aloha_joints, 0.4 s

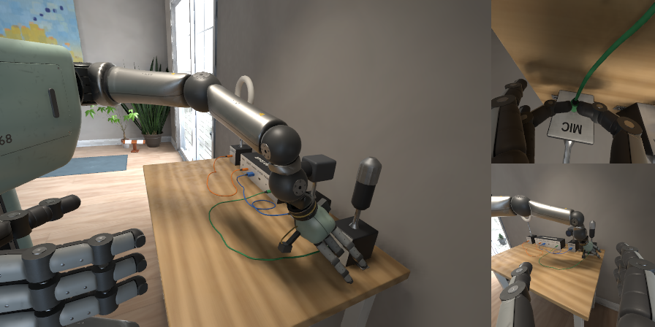R joints -15 37 47 140 -65 24 155, 421 -234 274, 56 82 -7, 83 -56 4, 126, tips 0 -75 145, 23 74 147, 0 74 147, -23 74 147. L joints 93 1 -112 54 -65 -20 86, 765 67 40, 54 21 -82, -50 86 -11, 5, tips 0 14 129, 23 -77 145, 0 -9 131, -23 -77 145. Torso joints 656. Base. Camera 581 -414 426, -6 93 -35, 99 9 6
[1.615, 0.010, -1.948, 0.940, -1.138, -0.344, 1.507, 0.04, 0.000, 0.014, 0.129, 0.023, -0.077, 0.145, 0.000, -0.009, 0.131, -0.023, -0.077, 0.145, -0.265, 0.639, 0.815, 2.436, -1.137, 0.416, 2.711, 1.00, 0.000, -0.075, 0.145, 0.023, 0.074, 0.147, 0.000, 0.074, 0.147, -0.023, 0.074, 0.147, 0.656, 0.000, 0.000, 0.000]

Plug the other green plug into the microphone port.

[1.610, 0.004, -1.953, 0.907, -1.124, -0.331, 1.482, 0.00, 0.000, 0.002, 0.121, 0.023, -0.077, 0.145, 0.000, 0.010, 0.118, -0.023, -0.077, 0.145, -0.264, 0.640, 0.813, 2.435, -1.136, 0.416, 2.710, 1.00, 0.000, -0.075, 0.145, 0.023, 0.074, 0.147, 0.000, 0.074, 0.147, -0.023, 0.074, 0.147, 0.656, 0.000, 0.000, 0.000]
